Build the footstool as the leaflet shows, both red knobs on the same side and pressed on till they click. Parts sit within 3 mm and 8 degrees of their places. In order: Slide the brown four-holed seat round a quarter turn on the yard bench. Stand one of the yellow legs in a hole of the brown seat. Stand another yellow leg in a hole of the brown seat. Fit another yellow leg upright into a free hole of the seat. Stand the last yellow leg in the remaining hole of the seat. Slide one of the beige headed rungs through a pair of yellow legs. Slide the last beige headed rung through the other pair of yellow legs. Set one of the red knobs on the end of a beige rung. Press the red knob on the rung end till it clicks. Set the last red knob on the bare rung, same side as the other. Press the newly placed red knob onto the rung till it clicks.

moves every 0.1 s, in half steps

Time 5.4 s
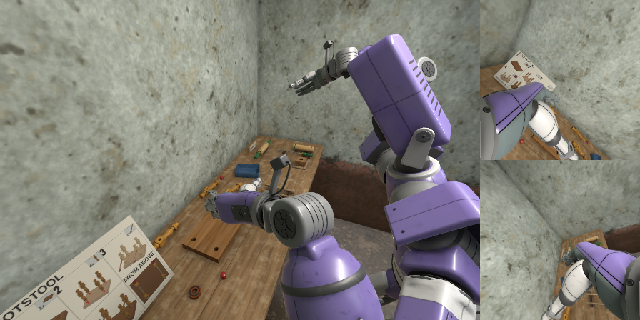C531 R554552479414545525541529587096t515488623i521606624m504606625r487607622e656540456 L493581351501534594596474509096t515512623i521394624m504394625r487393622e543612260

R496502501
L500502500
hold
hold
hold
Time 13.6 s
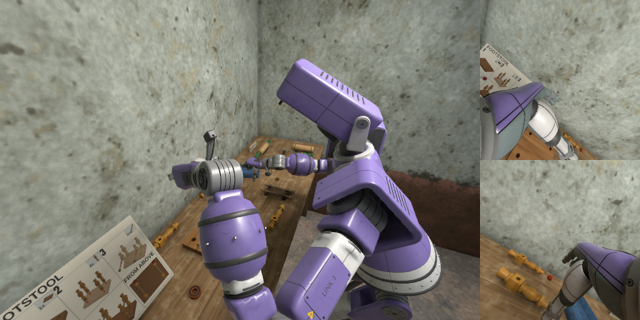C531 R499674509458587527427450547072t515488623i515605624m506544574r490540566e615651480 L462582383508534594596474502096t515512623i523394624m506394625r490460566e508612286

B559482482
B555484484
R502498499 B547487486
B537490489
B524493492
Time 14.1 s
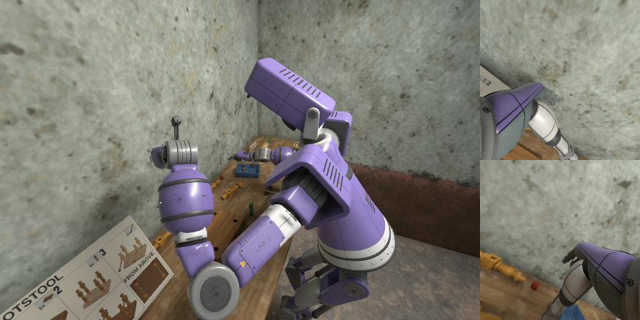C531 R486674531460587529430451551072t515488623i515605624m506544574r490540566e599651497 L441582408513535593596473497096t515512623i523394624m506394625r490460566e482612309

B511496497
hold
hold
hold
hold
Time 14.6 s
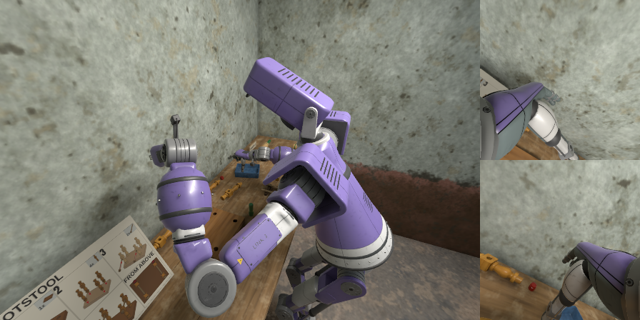C531 R486674532460587529430450551072t515488623i515605624m506544574r490540566e597651499 L441582408513534593596474497096t515512623i523394624m506394625r490460566e479612312

hold
hold
hold
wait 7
R496502488497500499500
R492504470495498498500
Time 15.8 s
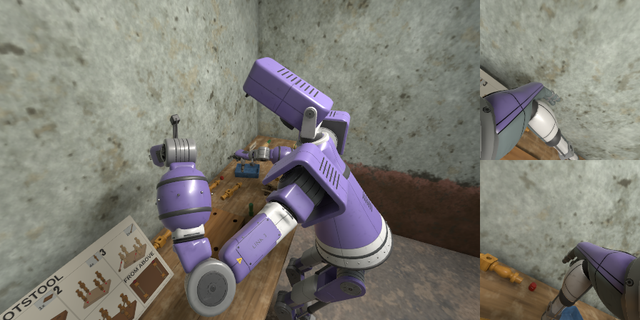C531 R485674531460587529430451551072t515488623i515605624m506544574r490540566e597651498 L441582409513534593596474497096t515512623i523394624m506394625r490460566e479612312

R484506445492496497500
R479510426489494496500
R473512406487494496500
R470514394486494494500
R467516389483492493500e458530465
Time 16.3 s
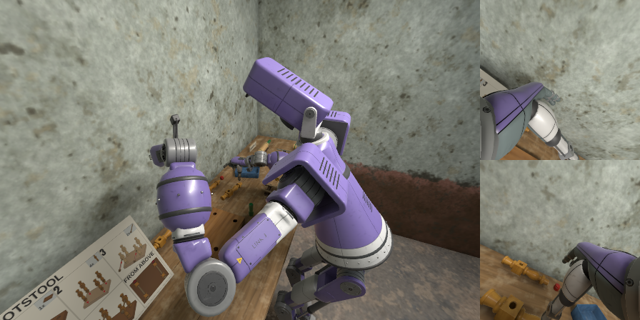C531 R479677510462591518426459553072t515488623i515605624m506544574r490540566e590658492 L441582409513535593596474497096t515512623i523394624m506394625r490460566e479612312

R467516389483492493500e458526465
R468516386482492496500e454528458
R469514388482492496500
R470516390483492493500
R467514389483492493500
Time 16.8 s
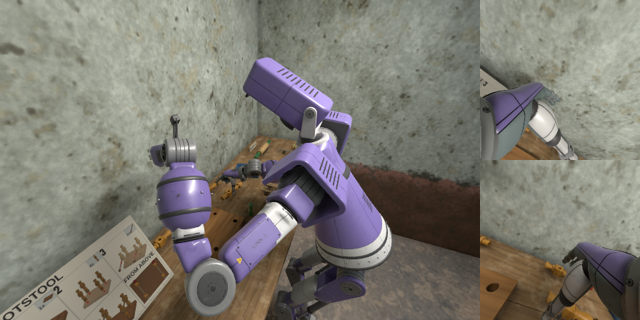C531 R471681481466594501420471553072t515488623i515605624m506544574r490540566e578665480 L441582409513535593596474497096t515512623i523394624m506394625r490460566e479612312

R467518389483492493500
R466516387482492496500e454514444
R469516388482492496500e454506458
R468514386482492496500e446496487
R467516389483492493500e436486510
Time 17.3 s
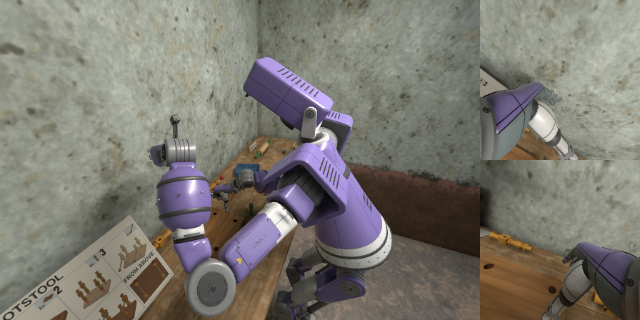C531 R463685451472595484415483551072t515488623i515605624m506544574r490540566e566668469 L441582409513535593596474497096t515512623i523394624m506394625r490460566e479612312

R467518389483492493500e437486495
R468516391483492493500e448494463
R470516390482492496500e457498441
R472518394484492495500e461498439
R472518404485494496500e464494446
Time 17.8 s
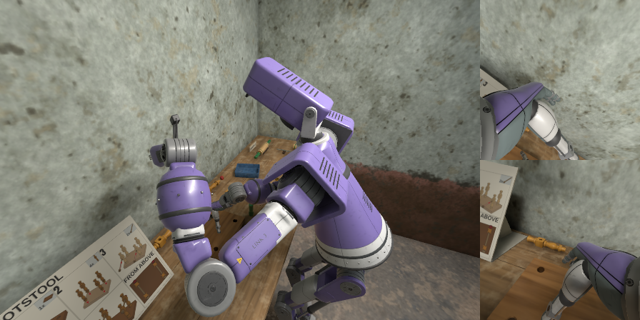C531 R455690421479593469411495546072t515488623i515605624m506544574r490540566e552666460 L441582409513535593596474497096t515512623i523394624m506394625r490460566e479611312

R479522426487496497500e469492469
R486522449492496497500e475490490
R493518477e483492506
R498512492e490494512
R500508500498500501500e496498511
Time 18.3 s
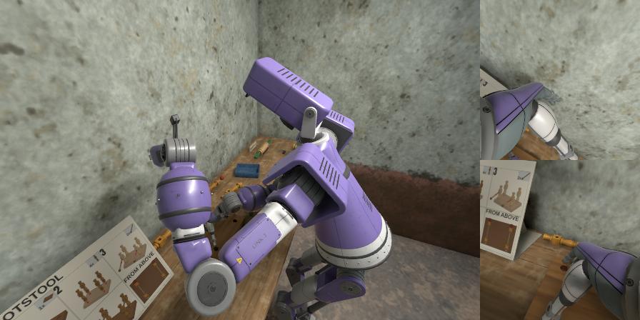C531 R451695409482591463410500544072t515488623i515605624m506544574r490540566e546664457 L441582409513535593596474497096t515512623i523394624m506394625r490460566e479611312

hold
hold
hold
hold
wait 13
R501508502
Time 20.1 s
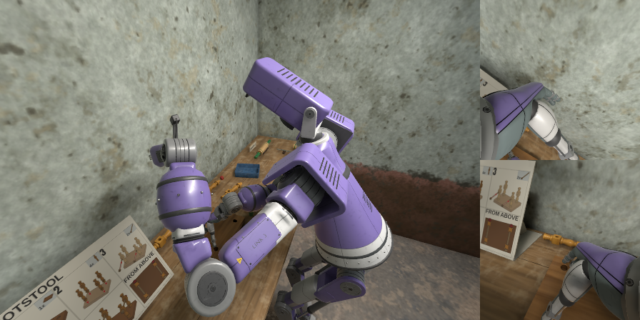C531 R451695409481591462410500544072t515488623i515605624m506544574r490540566e546664457 L441582409513534593596474497096t515512623i523394624m506394625r490460566e479612312

R503518501
R504524503
R503524501
R501522502
R500520500
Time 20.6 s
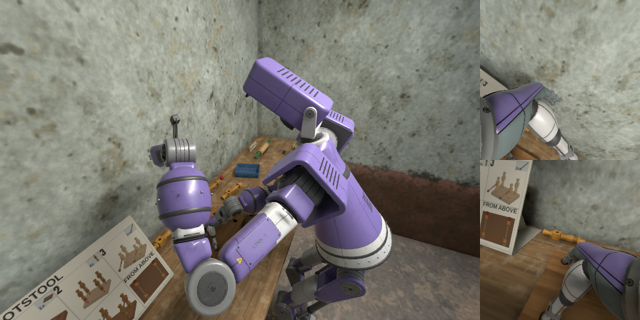C531 R452701410481591462410500544072t515488623i515605624m506544574r490540566e548664457 L441582409513534593596474497096t515512623i523394624m506394625r490460566e479612312

R500516500
R499510498
R500506500
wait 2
R500500500
hold
Rt499501500
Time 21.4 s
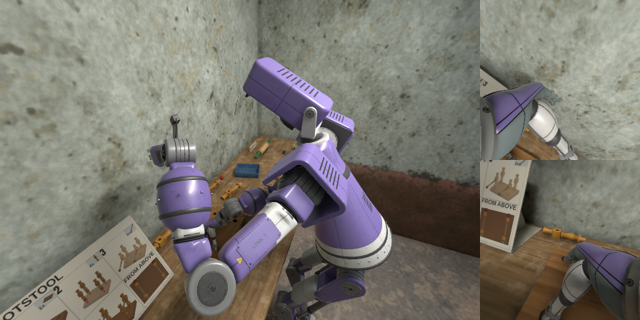C531 R452703410481591462410500544072t516487623i515605624m506544574r490540566e548665456 L441582409513534593596474497096t515512623i523394624m506394625r490460566e479612312

R502500499500498500500
R508500498500492500500
R517500498500482500500
R527500496500474500500t499500500
R536500496500466500500i501498501
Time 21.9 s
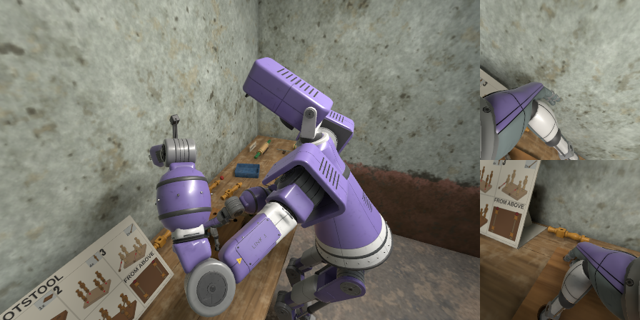C531 R455703409486591460406500534071t518490624i514608623m506544574r490540566e549665461 L441582409513534593596474496096t515512623i523394624m506394625r490460566e479612312

R538500495500464500500t496498499i501497501
R538500496500462500500t495497499i502496502e502486557
R539500498500460500500t493496498i502496502
R537500502500460500500i503496502
R537502502499460498500t491497498i503496502
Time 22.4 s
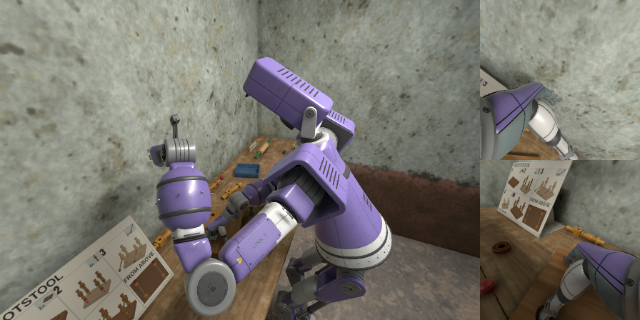C531 R465703408498591458400500503071t520489624i513607623m506544574r490540566e551662474 L441582409513534593596474496096t515512623i523394624m506394625r490460566e479611312

R538500504499462498500t491497498i504496502
R538502505499460498500t490497498
R538502508500460500500t489497498
R538502510500460500500t489497498i505497502
R538502510500458500500t488497498
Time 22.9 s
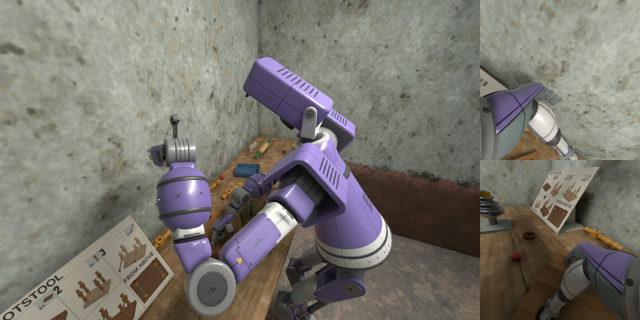C531 R475703410511591460404500472071t518488623i514605624m506544574r490540566e550656485 L441582409513534593596474496096t515512623i523394624m506394625r490460566e479612312

R538502513499458498500t488497498
R536502513499458498500
R537502515500458500500t488498498
R536502518500458500500i505499501
R536502518500458500500t489499498i505500500
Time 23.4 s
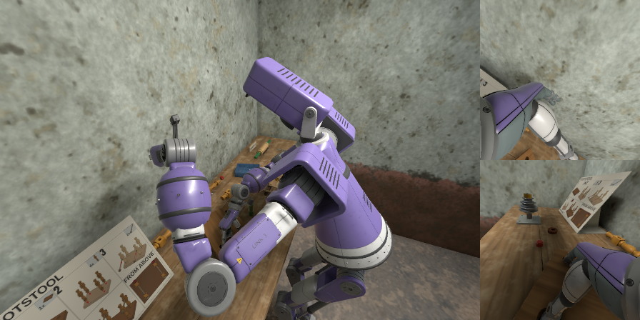C531 R485703414524591465418500442072t515486623i515604624m506544574r490540566e548650493 L441582409513534593596474496096t515512623i523394624m506394625r490460566e479611312

R534502519502458499500
R532502520502458499500i504501500
R531502522500458500500t491500499i504501500
R529502523499458498500e484484508
R526502521499462498500i504501500
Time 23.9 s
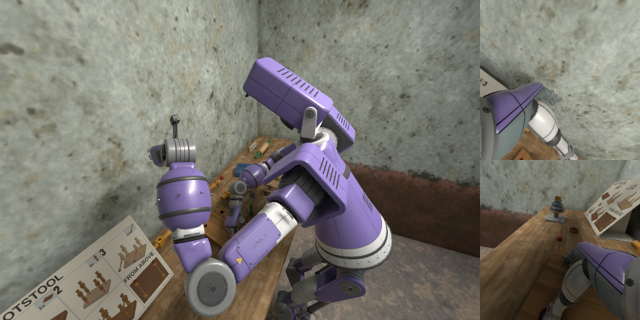C531 R493703419534591475442500419072t514487623i515604624m506544574r490540566e546645497 L441582409513534593596474497096t515512623i523394624m506394625r490460566e479612312

R520500517500472500500t491500499
R513494509500484500500t492500499i504502500
R505486502t493501499
R500472496500498500500
R498460496t497500500
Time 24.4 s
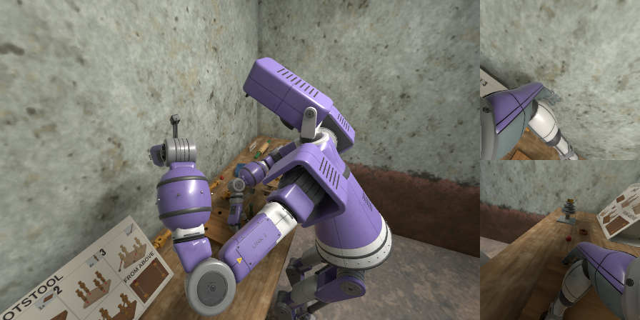C531 R497700422537591480451500413072t508487622i518605624m506544574r490540566e545643499 L441582409513534593596474496096t515512623i523394624m506394625r490460566e479612312

R499460498t501500500i499501499
R500468500t507500501i497500500
R498482501i497500500
R500492500t505500501i498500500
R500498500
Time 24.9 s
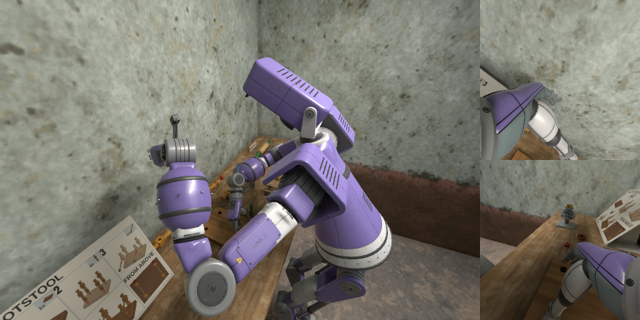C531 R496693421537591480452500412072t514487623i516606624m506544574r490540566e544641500 L441582409513534593596474497096t515512623i523394624m506394625r490460566e479612312

hold
hold
R496498506501504502500 L496508500496500502500
R493492517502510504500t500502501i500499500 L489518501492502506500i500502501
R485480537503522505500t500508502i500494502 L479538504487504513500t500494501i500509501m500506500
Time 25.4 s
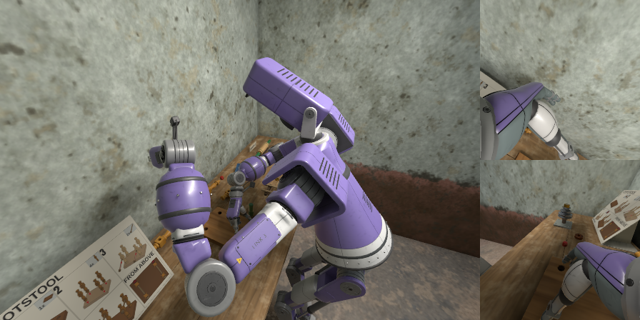C531 R495692424535591479447500415070t515489624i515605624m506544574r490540566e545641502 L440585409513538591597477496096t515512623i523396625m506394625r490460566e479612312

R478470558504536509500t500513501i500489501 L470560506479508520500t500489501i500514501m500512500
R470464580506548513500t500511500i500485501 L461582506470508526500t500489501i501512500m500512500
R468464592506554513500t500510500i500488500 L456596506467508528500t500488500i501510500m500512500
R466464602509558513500t500511500i500489500e564462548 L454606507465510529500t500488500i500511500m500512500
R470470602509556513500t500507500i500495500 L456606506465510529500t500488500i500511500m500512500
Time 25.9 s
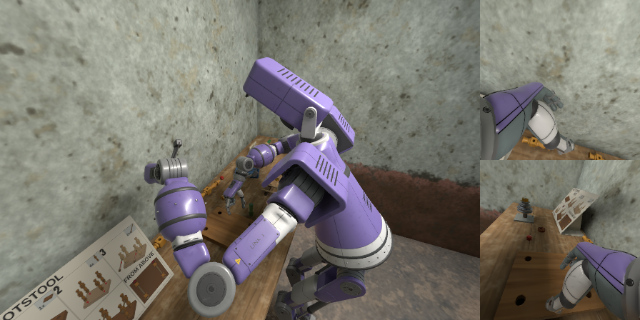C531 R486683446513596474415497447041t516508625i515585626m506544574r490540566e560633513 L429609410508564577600498491062t515493624i524417626m506414625r490460566e480616313

R475472606509556513500t500522498i501479498m500500498r500500498 L459608507467508528500t500488500i500510500m500512500
R479478611509558513500t500502500i500497500m499500500r500500499 L461612506469508527500t500496500i500505500m500505500
R483480614510556515500t500507499i500493499m499500500 L463610507470508526500t500497500i500503500m501504500
R487484618510556515500t499494500i499507500m500500501r500500501 L463612507472508525500t500497500
R493488620511556517500t500496500 L465614506472508525500t500501500m500501500
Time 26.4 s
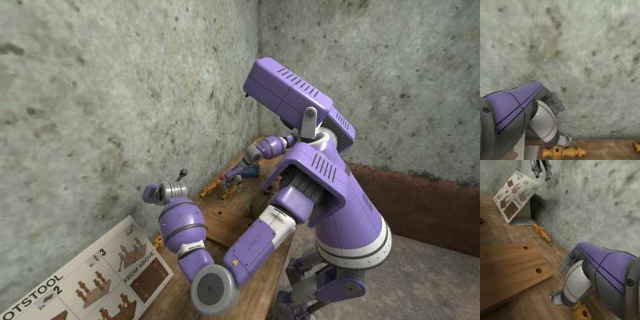C531 R481677477488598482401487495029t515516624i515577625m506544574r490540566e576627519 L418639411495583556596518481045t515484624i524425626m507424625r490460566e481625316

R496490623513556518500 L465614506474508524500t500492499i499504499m500504499r500500499
R501490623516552519500 L468612507475506521500t500498500i500500499m500501500r500501500
R506492624516552519500 L470614506475506521500t500493499i500502499m500503499r500500499e505538529
R511494624519550520500 L470614506475506521500t500502500i500498500m500499500r500500501
R515496624521548521500e535502494 L470618506475506521500
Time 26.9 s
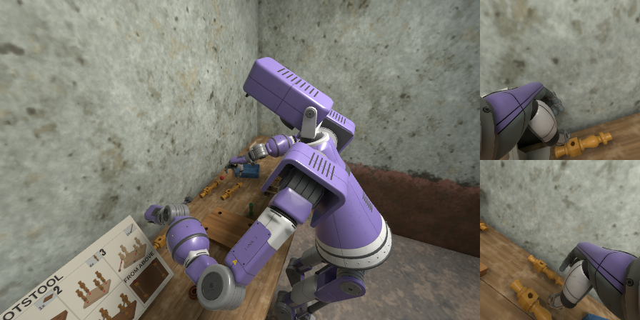C531 R482675510468595506412468536034t515513624i515580625m506544574r490540566e590627519 L409669412481591537590531469039t515480624i523426625m506426625r490460566e483635323

R517498615521544521500e530506492 L471616505477506521500i500498501
R518498603521538519500e522510491 L473604504480506519500
R515498575516528514500 L481576503485504514500
R510500551512518510500 L488556504489502510500
R505500529507510505500 L494530501
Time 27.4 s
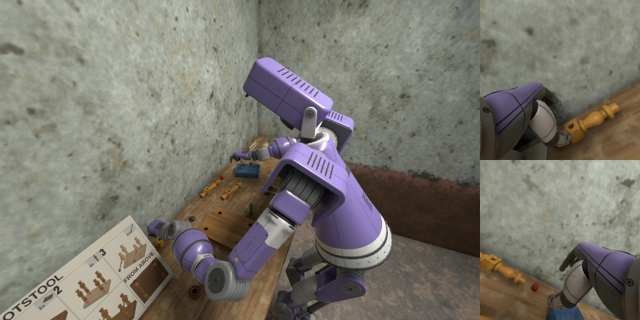C531 R485673531460587528429451551034t515513624i515580625m506544574r490540566e595628517 L404691412471592524584537460042t515482624i524424626m507425625r490460566e485645333

R502502513504504503500
R501502502
hold
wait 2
L497504504
L492510506
